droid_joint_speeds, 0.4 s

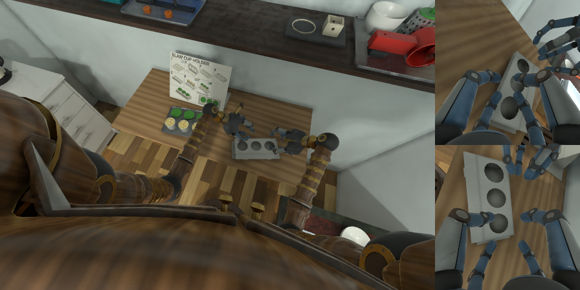R joints 11 -2 4 108 34 -93 21, 591 -214 972, 31 50 -81, 86 -51 2, 84, tips 0 -52 178, 51 0 178, 0 51 179, -52 0 179. L joints 9 6 -18 91 49 -79 102, 621 -37 959, 14 -75 -65, 0 -65 76, 46, tips 0 33 179, 33 0 179, 0 -33 179, -33 0 179. Torso joints 599. Camera 95 14 1822, 42 11 -90, 24 -97 0

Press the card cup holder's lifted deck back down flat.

[-0.13, -0.75, -0.26, 0.51, -0.55, 1.28, -0.01, 0.57, 0.000, 0.000, 0.000, 0.000, 0.000, 0.000, 0.000, 0.000, 0.000, 0.000, 0.000, 0.000, -0.21, 0.21, -0.08, -0.33, 0.05, 0.28, 0.47, 0.77, 0.000, 0.000, 0.000, 0.000, 0.000, 0.000, 0.000, 0.000, 0.000, 0.000, 0.000, 0.000, 0.000]
